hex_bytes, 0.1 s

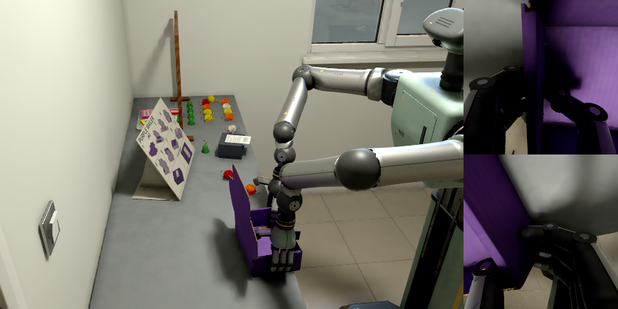R 166 953 1239, -13 96 -25, 17 27 95, 6, tips 0 -24 149, 23 -10 130, 0 -1 139, -23 -6 136. L 154 951 985, -11 98 -13, -16 12 98, 4, tips 0 9 140, 23 -14 145, 0 -13 145, -23 -11 144. Base. Camera 981, 1 49 87, 100 -1 0

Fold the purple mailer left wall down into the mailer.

800800800800800800FFF8008008008008008008008008008008008008028007E978B8087F2FFA800800800800800800800800800800800800800800800
